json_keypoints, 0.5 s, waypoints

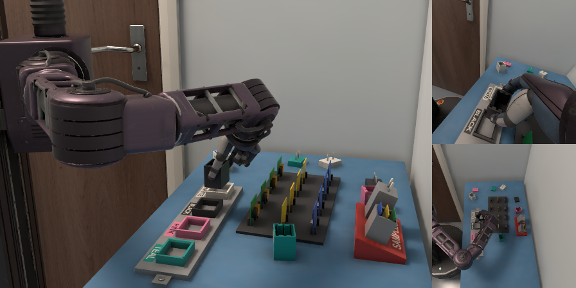R 362 -186 89, -42 23 -88, 47 88 1, 39, tips 13 12 105, 19 63 105, 5 64 105, -9 36 47, -18 35 43. Base. Camera 263 -1033 400, 11 95 -29, 99 -12 -2
{"arm": {"points": [412.4, -213.5, 194.4, 348.3, -211.9, 88.8, 375.6, -160.2, 89.2], "thumb": [13.2, 12.3, 104.5], "index": [19.4, 63.3, 105.4], "middle": [5.1, 63.5, 105.0], "ring": [-8.9, 35.6, 47.2], "little": [-18.5, 35.1, 42.8]}, "base": [0.0, 0.0, 0.000]}

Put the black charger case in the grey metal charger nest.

{"arm": {"points": [394.4, -218.5, 165.9, 332.4, -215.9, 60.9, 349.1, -175.4, 61.1], "thumb": [15.4, 36.4, 98.5], "index": [19.0, 51.2, 103.3], "middle": [5.3, 52.5, 102.0], "ring": [-8.6, 35.4, 47.1], "little": [-17.9, 34.1, 43.7]}, "base": [-0.3, -0.2, 0.000]}
